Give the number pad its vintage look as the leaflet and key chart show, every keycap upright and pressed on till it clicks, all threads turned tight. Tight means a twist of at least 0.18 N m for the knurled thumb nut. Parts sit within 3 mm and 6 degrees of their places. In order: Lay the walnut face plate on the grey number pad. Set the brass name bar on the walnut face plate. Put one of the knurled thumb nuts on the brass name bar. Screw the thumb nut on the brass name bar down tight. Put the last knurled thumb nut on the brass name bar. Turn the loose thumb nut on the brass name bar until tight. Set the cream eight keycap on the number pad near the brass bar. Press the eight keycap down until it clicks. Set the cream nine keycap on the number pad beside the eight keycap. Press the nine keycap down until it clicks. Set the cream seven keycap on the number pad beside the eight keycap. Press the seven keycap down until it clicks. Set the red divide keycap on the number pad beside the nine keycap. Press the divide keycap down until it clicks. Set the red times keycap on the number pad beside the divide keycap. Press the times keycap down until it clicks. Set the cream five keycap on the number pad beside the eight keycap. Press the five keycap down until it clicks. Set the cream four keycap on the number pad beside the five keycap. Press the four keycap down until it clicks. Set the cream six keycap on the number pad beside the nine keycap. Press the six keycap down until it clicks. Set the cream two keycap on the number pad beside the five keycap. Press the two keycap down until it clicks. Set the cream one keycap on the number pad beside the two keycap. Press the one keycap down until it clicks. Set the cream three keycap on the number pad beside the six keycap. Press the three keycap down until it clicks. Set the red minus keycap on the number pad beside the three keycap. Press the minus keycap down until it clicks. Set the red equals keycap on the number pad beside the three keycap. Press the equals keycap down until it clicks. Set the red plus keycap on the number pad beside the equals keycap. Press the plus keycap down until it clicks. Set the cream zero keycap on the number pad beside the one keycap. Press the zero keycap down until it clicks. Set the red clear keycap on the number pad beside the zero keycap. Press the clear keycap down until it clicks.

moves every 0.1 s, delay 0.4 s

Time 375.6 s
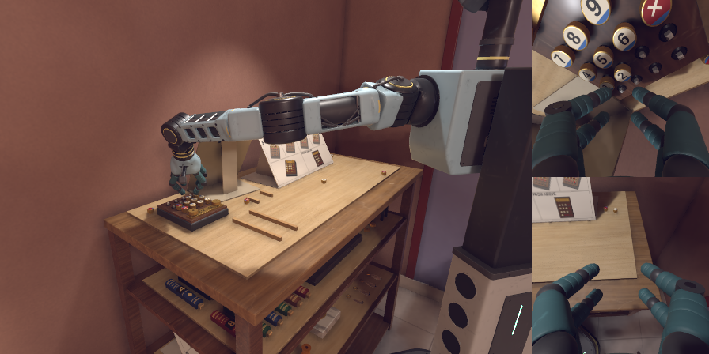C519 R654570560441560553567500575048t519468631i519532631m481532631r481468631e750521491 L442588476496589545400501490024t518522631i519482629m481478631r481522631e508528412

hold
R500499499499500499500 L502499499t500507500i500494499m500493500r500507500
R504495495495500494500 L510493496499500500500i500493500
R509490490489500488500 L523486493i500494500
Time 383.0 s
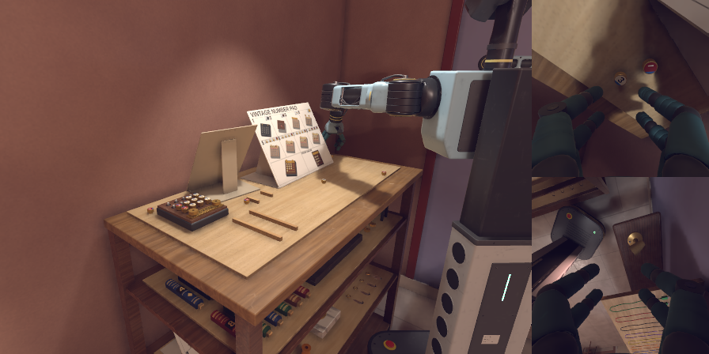C519 R717552558509599488581500558048t519468631i519532631m481532631r481468631e770501515 L581591623497597525400500490041t518529631i519472631m481471631r481529631e562526536

L500519500t500496500i500505500m500505500r500495500
L500514499t500496500i500504500m500505500r500495500
L500507499t500496500i500504500r500495500
Lt500496500i500504500m500505500r500495500
Lt500496500i500504500m500504500r500495500
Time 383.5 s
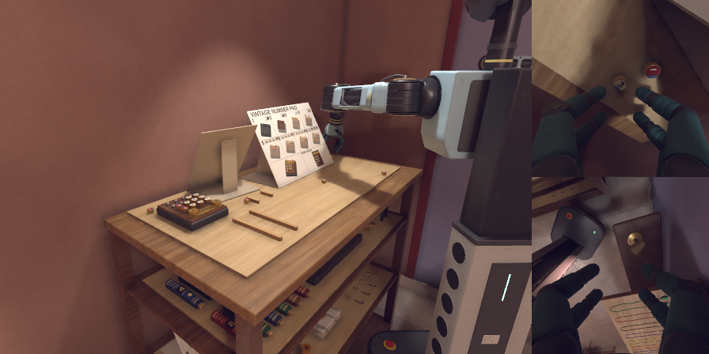C519 R717552558509599488581500558048t519468631i519532631m481532631r481468631e770501515 L581595623497597525400500490033t518525631i519476631m481476631r481524631e563528536

Lt500496500i500504500m500504500r500495500
Lt500496500i500504500m500504500r500495500
Lt500496500i500504500m500504500r500495500
Lt500496500i500504500m500504500r500495500
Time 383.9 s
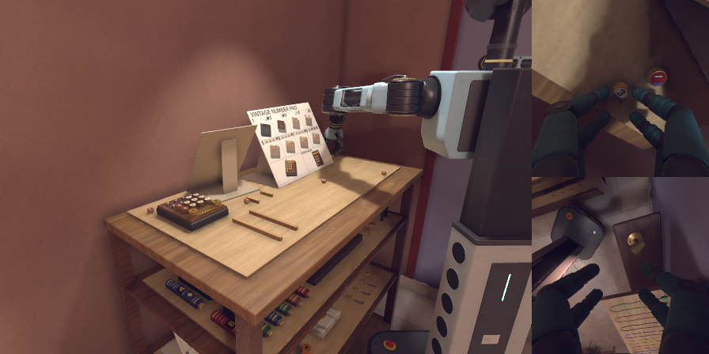C519 R717552558509599488581500558048t519468631i519532631m481532631r481468631e770501515 L581599623497597525400500490025t518521631i519480631m481480631r481520631e563530536

Lt500501500i500499500m500504500r500495500
Lm500504500r500495500
Lm500504500r500495500
Lm500504500r500495500
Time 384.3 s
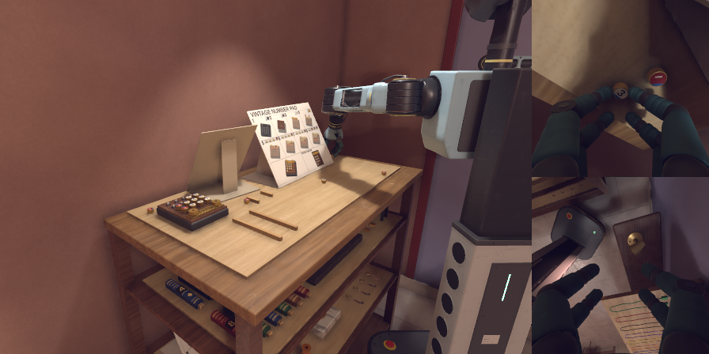C519 R717552558509599488581500558048t519468631i519532631m481532631r481468631e770501515 L581599623497597525400500490017t518517631i519484631m481485631r481514631e564530537

Lm500504500r500496500
Lm500504500
Lt500497499i500505498m500504498r500496498
Lt500492497i500513495m500511494r500488494
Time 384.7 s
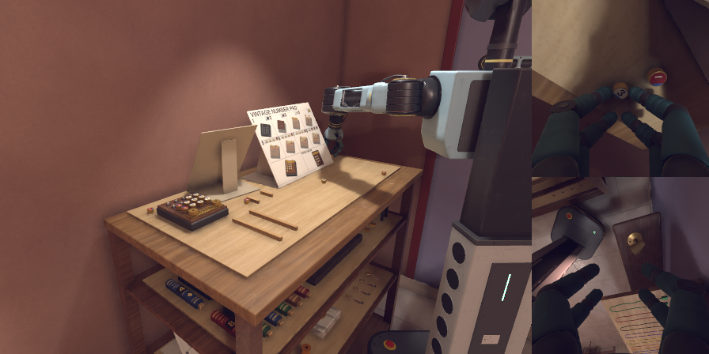C519 R717552558509599488581500558048t519468631i519532631m481532631r481468631e770501515 L581599623497597525400500490019t518517631i519483631m481489631r481508631e564530537

Lt500496500i500505500m500504500r500498500
Lt500498500i500504499m500505498r500494498
Lt500493498i500511496m500512495r500487494
Lt500489495i500519492m500519490r500480489
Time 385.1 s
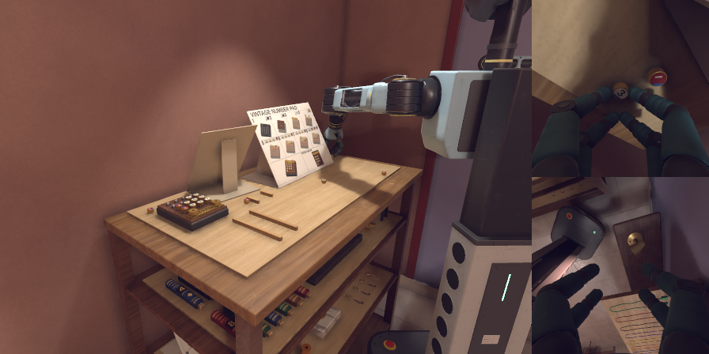C519 R717552558509599488581500558048t519468631i519532631m481532631r481468631e770501515 L581599623497597525400500490017t518517631i519484631m481492631r481505631e563530536

L500498499i500518492m500519490
L500496499t500488496i500519492m500520490r500480489
L503490497t500489496
L509482494502499502500
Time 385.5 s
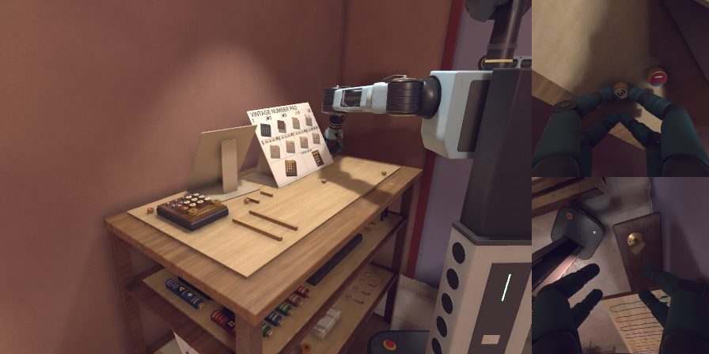C519 R717552558509599488581500558048t519468631i519532631m481532631r481468631e770501515 L581599623497597525400500490014t518516631i519485631m481493631r481505631e563530536

L516471487503499505500
L523460476505499509500
L522458462504499510500
L514462448502499508500
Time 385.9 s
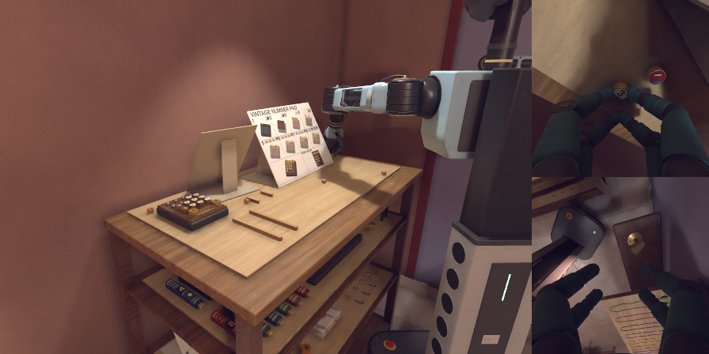C519 R717552558509599488581500558048t519468631i519532631m481532631r481468631e770501515 L581598623497597525400500490013t518515630i519485631m481494631r481504631e563529536

L500470438499499504500
L486478434496500500500e460487460
L474482435493500496500
L465483440490500492500
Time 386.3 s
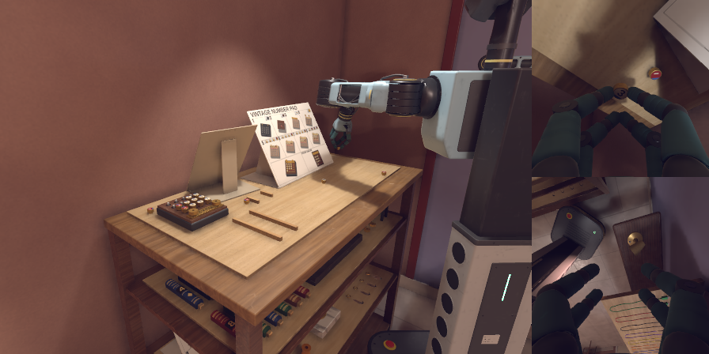C519 R717552558509599488581500558048t519468631i519532631m481532631r481468631e770501515 L588586615488595530401491489013t518515630i519485631m481494631r481504631e558523533

L464484450489500490500
L468486463489501490500
L477490476491501492500
L487494487
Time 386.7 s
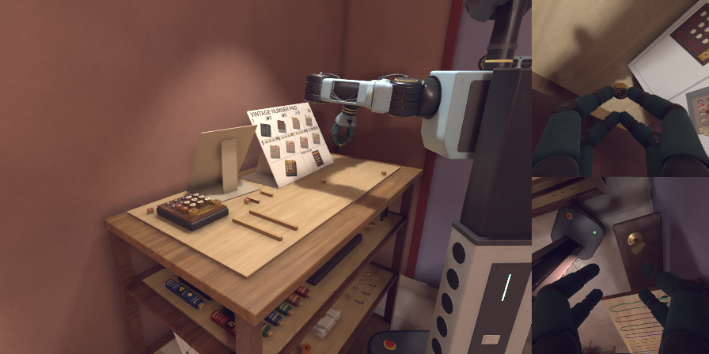C519 R717552558509599488581500558048t519468631i519532631m481532631r481468631e770501515 L585579597487595528401490489013t518515630i519485631m481494631r481504631e545518521

hold
hold
hold
hold
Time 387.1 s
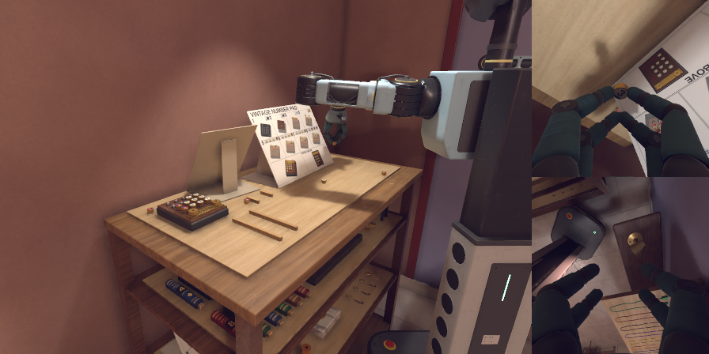C519 R716552557509599488581500558048t519468631i519532631m481532631r481468631e770501515 L574574583498599516400500490013t518515630i519485631m481494631r481504631e536518508

L500499499 B497503500
B487511500
B475521500
B465528501
B462530501
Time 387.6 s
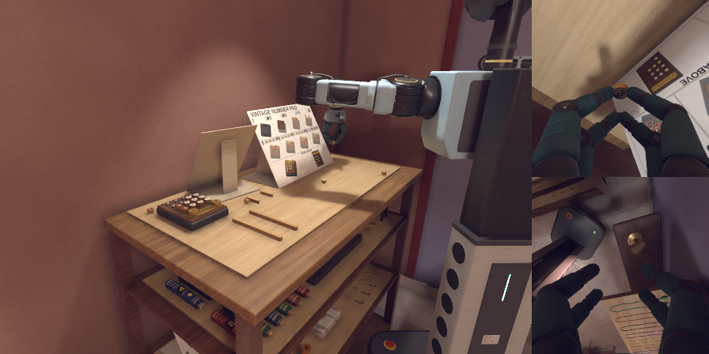C519 R716552558509599488581500558048t519468631i519532631m481532631r481468631e770501515 L573574582499599515400501490013t518515630i519485631m481494631r481504631e536518507

B466528501
B476520500
B489509500
hold
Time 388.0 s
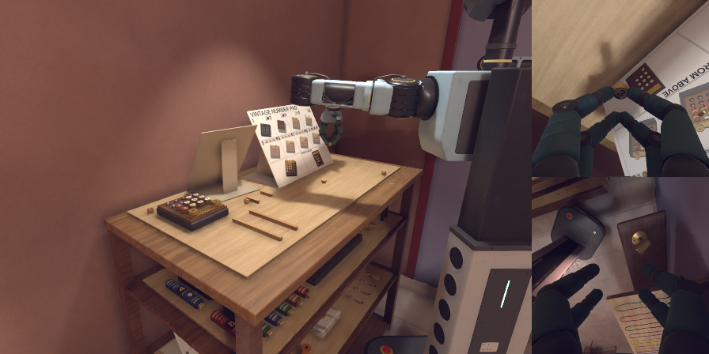C519 R710553549509599488581500558048t519468631i519532631m481532631r481468631e763501506 L566574574499599514400500490013t518515630i519485631m481494631r481504631e528518497

hold
hold
hold
hold
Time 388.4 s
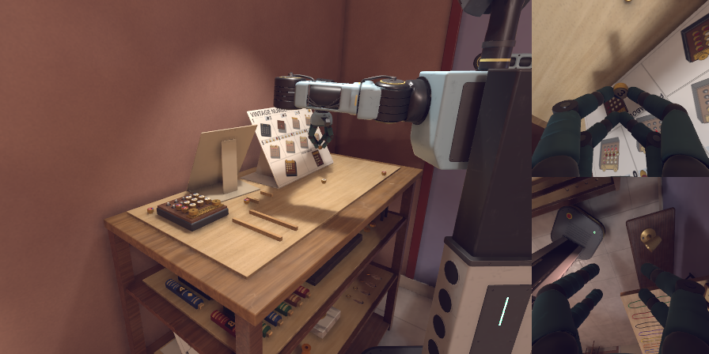C519 R699551536510599489581499559048t519468631i519532631m481532631r481468631e754502495 L555574561500599515401501490013t518515630i519485631m481494631r481504631e520518487

hold
hold
hold
hold
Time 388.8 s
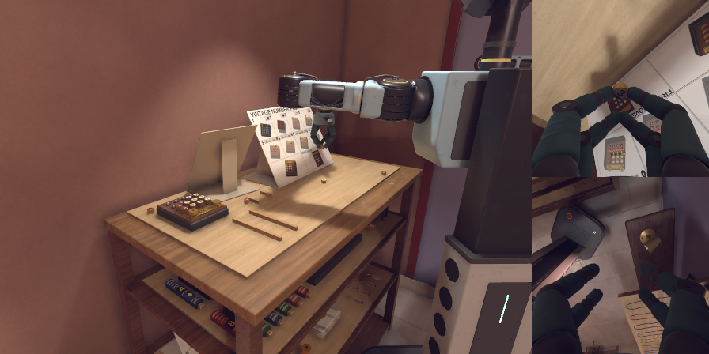C519 R701553539509599488581500559048t519468631i519532631m481532631r481468631e754501496 L557574563499599514400500490013t518515630i519485631m481494631r481504631e520518487

hold
hold
hold
L491497489499497499500
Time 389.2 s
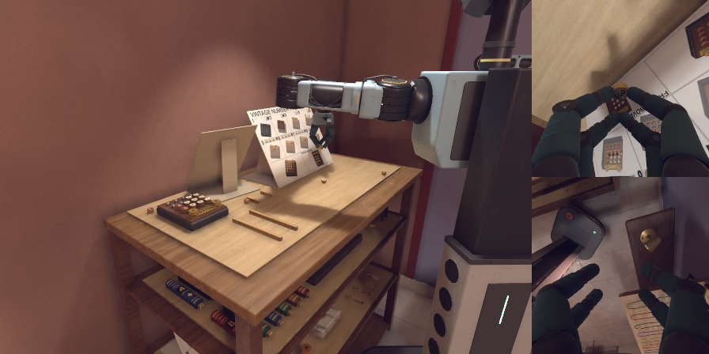C519 R700552538509599488581500559048t519468631i519532631m481532631r481468631e754501496 L557574562499599515401501490013t518515630i519485631m481494631r481504631e520518487

L481495477498494499500
L466492460497490498500
L455490446496487498500
L447489437494485497500
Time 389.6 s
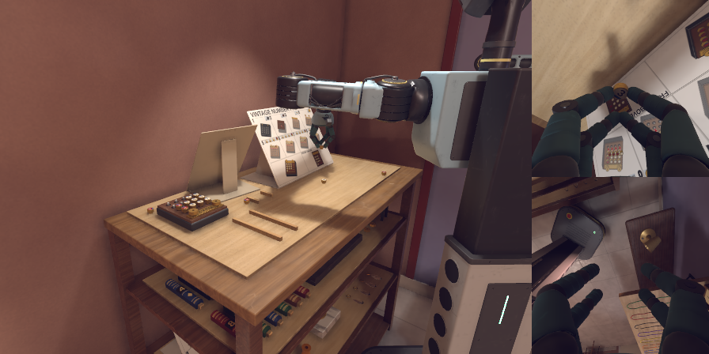C519 R700552538509599488581500559048t519468631i519532631m481532631r481468631e754501496 L557574562499599515401501490013t518515630i519485631m481494631r481504631e520518487

L444489433494484497500
L442490433494483498500
L442491432494484498500
L442491432494484499500e507514438
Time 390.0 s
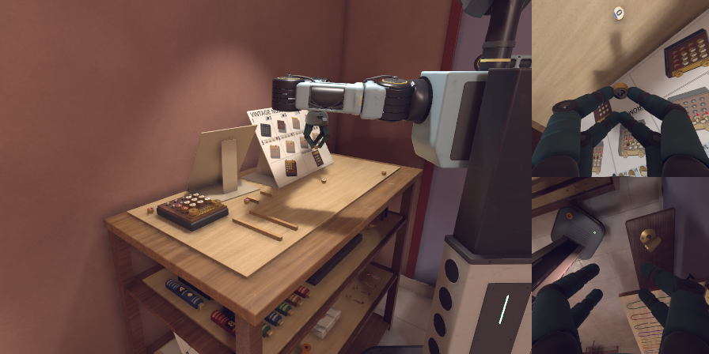C519 R700553538509599488581500559048t519468631i519532631m481532631r481468631e754501496 L550572555500599513401502483013t518515630i519485631m481494631r481504631e516519476

L442492431494485499500e512514442
L442493431494486500500e515514446
L442495431494486500500e516501452
L441497431495487500500e518490454
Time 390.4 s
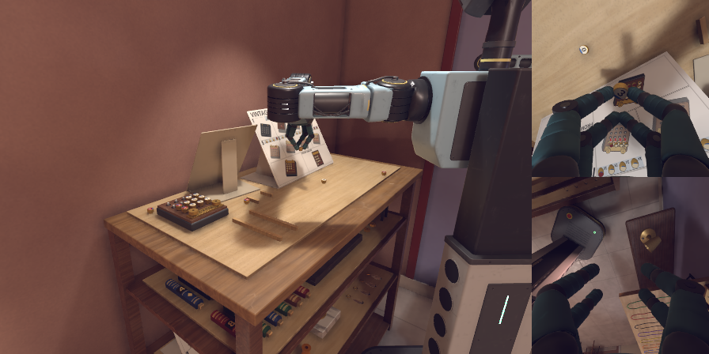C519 R700552538509599488581500559048t519468631i519532631m481532631r481468631e754501496 L531569534501600508406504465013t518515630i519485631m481494631r481504631e513523453

Re500502500 L440497432496487501500e519478458
L439497432497487502500e519478464
L438498433497487503500e516483473
L437501435497486504500e512492481
